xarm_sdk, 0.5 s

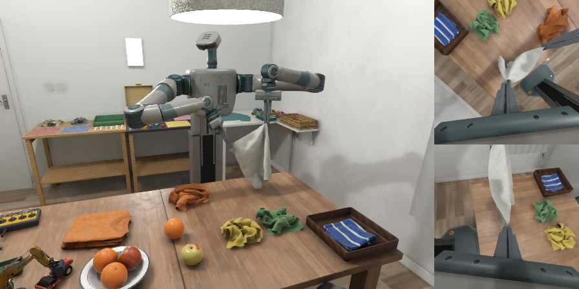R 479 -26 267, 20 46 -86, 93 -37 2, 2. L 489 171 382, 0 0 -100, -55 -83 0, 2. Base. Camera 1712 -487 712, -91 29 -32, 30 95 0
right.set_servo_cartesian([479.1, -26.2, 267.3, 178.6, -30.3, 69.1])
right.set_gripper_position(12)
left.set_servo_cartesian([489.0, 171.2, 382.0, -179.7, 0.0, -33.7])
left.set_gripper_position(15)
base.move(0.0, 0.0, 0.0)

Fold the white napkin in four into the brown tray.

right.set_servo_cartesian([465.3, -43.0, 284.8, 179.8, -20.4, 75.7])
right.set_gripper_position(0)
left.set_servo_cartesian([472.1, 181.0, 359.6, -179.8, 0.0, -53.4])
left.set_gripper_position(0)
base.move(-0.2, 0.0, 0.0)
